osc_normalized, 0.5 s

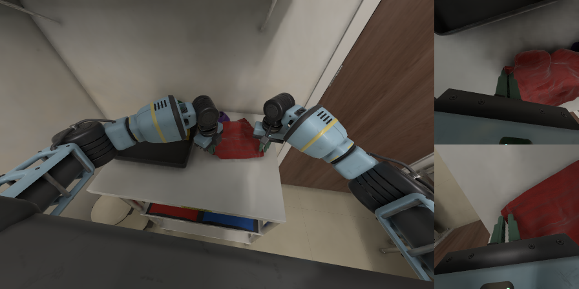R 582 -124 42, 0 -1 -100, 14 99 -1, 8. L 541 87 43, 6 -6 -100, 88 -47 8, 2. Base. Head 8 50. Camera 177 11 517, 64 9 -76, 15 -99 0

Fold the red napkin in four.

[0.031, 0.004, 0.007, 0.000, 0.000, 0.509, 0.78, 0.000, 0.000, 0.000, 0.000, 0.000, 0.000, 1.00, 0.000, 0.000, 0.000, 0.000, 0.000]
